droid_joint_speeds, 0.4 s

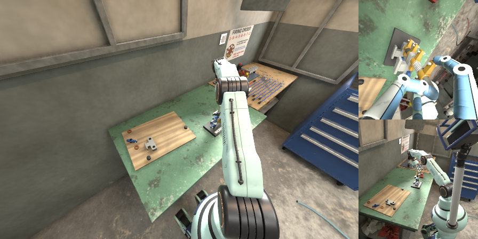R joints 44 54 43 -13 97 137, 358 -467 189, -46 0 -89, -89 3 46, 65, tips 0 28 102, 41 20 147, -42 21 147. Torso joints 241. Base. Head -37 47. Camera 39 161 709, 55 -42 -73, -61 -80 0

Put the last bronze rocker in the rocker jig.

[-0.01, 0.04, -0.04, -0.01, 0.01, 0.01, 0.65, 0.000, 0.002, 0.005, 0.000, 0.000, 0.000, 0.000, 0.000, 0.000, 0.000, 0.000, 0.000, 0.000, 0.00, 0.00]
